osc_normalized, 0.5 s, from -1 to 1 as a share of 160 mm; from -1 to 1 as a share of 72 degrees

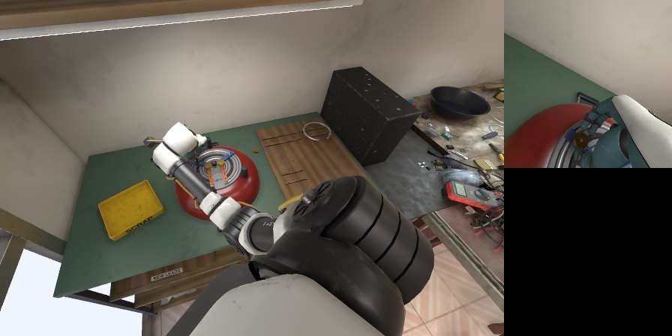R 543 -338 136, 0 1 -100, 67 -74 0, 27, tips 15 26 124, 24 68 125, 6 68 125, -10 41 63, -21 39 59. Base. Head -51 51. Camera 39 -63 732, 40 -49 -78, -78 -63 0

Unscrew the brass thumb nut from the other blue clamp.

[0.006, -0.002, -0.028, -0.004, 0.000, -0.744, 0.43, 0.000, 0.000, 0.000, 0.000, 0.000, 0.000, 0.000, 0.000, 0.000, 0.000, -0.006, 0.015, -0.002, 0.002, 0.008, 0.000, 0.000, 0.000, 0.000, 0.000]
